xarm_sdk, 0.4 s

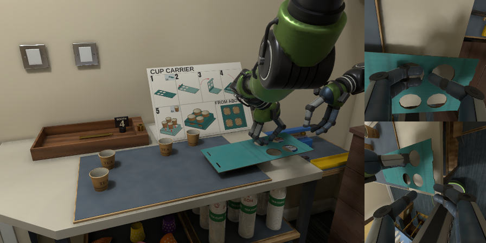R 456 -193 937, 7 53 -84, -11 -84 -54, 32, tips 0 -25 145, 12 24 147, -12 24 147. L 539 -94 864, -2 -15 -99, -11 -98 15, 9, tips 0 13 128, 12 -13 130, -12 -13 130. Base. Camera -83 502 1257, 85 -38 -36, -41 -91 -2
right.set_servo_cartesian([456.3, -192.9, 936.8, -147.5, 0.0, -7.2])
right.set_gripper_position(216)
right.move_thumb(0.0, -24.8, 145.5)
right.move_index(11.5, 24.4, 146.9)
right.move_middle(-11.5, 24.4, 146.9)
left.set_servo_cartesian([539.4, -94.0, 864.2, 171.2, -0.1, -6.7])
left.set_gripper_position(62)
left.move_thumb(0.0, 13.5, 128.0)
left.move_index(11.5, -12.5, 130.0)
left.move_middle(-11.5, -13.0, 130.2)
base.move(0.0, 0.0, 0.0)

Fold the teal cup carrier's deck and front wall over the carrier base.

right.set_servo_cartesian([456.5, -192.9, 936.7, -147.5, 0.0, -7.2])
right.move_thumb(0.0, -24.7, 145.8)
right.move_index(11.5, 24.3, 146.9)
right.move_middle(-11.5, 24.3, 146.9)
left.set_servo_cartesian([539.3, -93.1, 872.3, 169.4, 0.1, -6.7])
left.set_gripper_position(43)
left.move_thumb(0.0, 12.2, 127.5)
left.move_index(11.5, -11.2, 129.3)
left.move_middle(-11.5, -11.3, 129.4)
base.move(0.1, -0.1, 0.0)
